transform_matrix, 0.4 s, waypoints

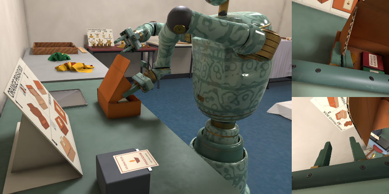R 536 -131 293, 71 66 -24, -51 25 -83, 43. L 539 -4 103, 85 11 -51, 15 -99 3, 2. Base. Camera 747 902 428, -30 -89 -34, -95 30 4
right matrix: 0.488 -0.508 0.710 0.536 -0.707 0.248 0.663 -0.131 -0.512 -0.825 -0.238 0.293; gripper: 0.043
left matrix: 0.501 0.150 0.852 0.539 0.102 -0.988 0.114 -0.004 0.859 0.030 -0.511 0.103; gripper: 0.002
base: 0.000 0.000 0.000

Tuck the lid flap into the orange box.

right matrix: 0.209 -0.816 0.538 0.569 -0.867 0.100 0.488 -0.135 -0.452 -0.569 -0.687 0.274
left matrix: 0.494 0.155 0.855 0.539 0.100 -0.988 0.121 -0.004 0.863 0.026 -0.504 0.103; gripper: 0.000
